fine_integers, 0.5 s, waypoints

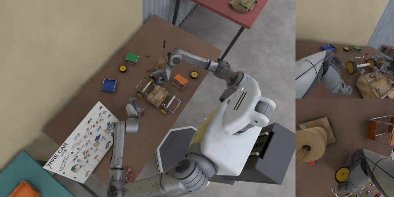R 551 -210 53, 64 67 -38, -54 4 -84, 34, tips 13 15 134, 17 82 135, 7 48 68, -11 46 60. L 517 2 70, -10 -76 -64, -99 13 0, 39, tips 12 -13 134, 16 -89 135, 7 -47 80, -11 -43 72. Base. Camera 236 330 1204, 21 -31 -93, -81 -58 1
55141,-20981,5343,-16273,11062,-2181,3429,1271,1485,13407,1685,8220,13526,681,4848,6786,-1073,4635,6000,51723,205,7036,15717,-17955,7316,3866,1243,-1310,13404,1641,-8855,13548,655,-4737,8026,-1080,-4345,7187,0,0,0

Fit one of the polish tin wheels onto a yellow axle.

55125,-20386,5330,-16270,11066,-2162,1918,1522,4037,12906,1907,5820,12979,681,4850,6778,-1070,4593,6015,51760,159,7057,15593,-17979,7375,3884,1269,-1318,13408,1644,-8863,13550,669,-4700,8034,-1081,-4413,7141,1,-5,0
